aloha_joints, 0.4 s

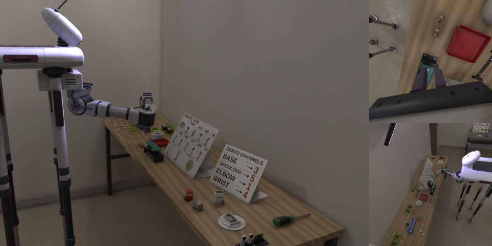R joints 38 81 -87 114 -97 97 133, 666 144 136, 0 0 -100, 85 53 0, 18. Torso joints 657. Base. Camera 3 -1717 741, 43 86 -27, 90 -44 3
[0.670, 1.414, -1.516, 1.994, -1.694, 1.686, 2.321, 0.16, 0.657, 0.000, 0.000, 0.000]

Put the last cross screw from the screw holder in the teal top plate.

[0.592, 1.427, -1.528, 1.966, -1.689, 1.667, 1.712, 0.16, 0.659, 0.000, 0.000, 0.000]
